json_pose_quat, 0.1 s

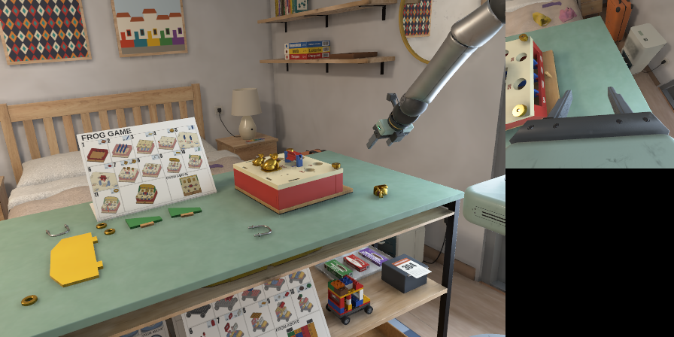R 452 189 161, 71 -13 -70, -18 -98 0, 68. Base. Camera -517 1156 502, 86 -42 -29, -46 -89 -7
{"arm": {"position": [0.452, 0.189, 0.161], "rotation": [0.034, 0.917, -0.084, 0.388], "gripper": 0.068}, "base": [0.000, 0.000, 0.000]}

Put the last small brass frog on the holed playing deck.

{"arm": {"position": [0.447, 0.194, 0.161], "rotation": [0.036, 0.917, -0.088, 0.388]}}
